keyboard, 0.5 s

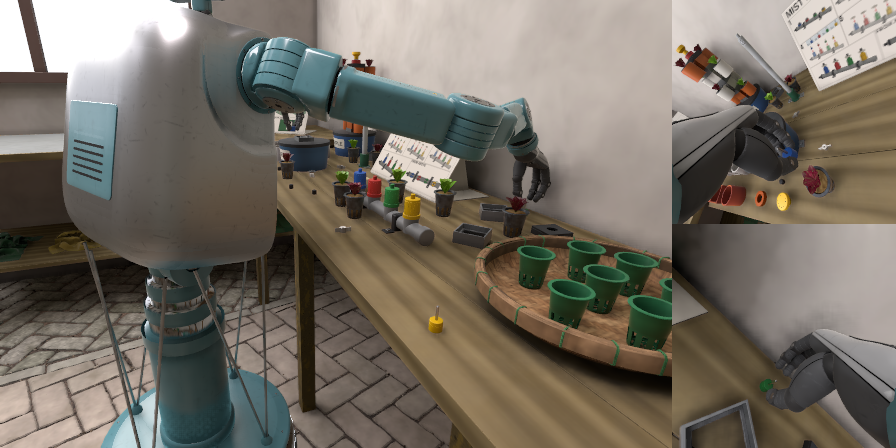R 474 269 948, 0 100 0, 91 0 40, 32, tips 15 23 124, 23 71 125, 6 70 125. L -141 145 1321, 0 100 0, -63 0 -78, 10, tips 15 -35 124, 24 -61 125, 7 -61 125. Base. Camera 1078, 0 34 94, 100 -1 0

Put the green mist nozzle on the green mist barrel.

R> f27 x1 L> x10
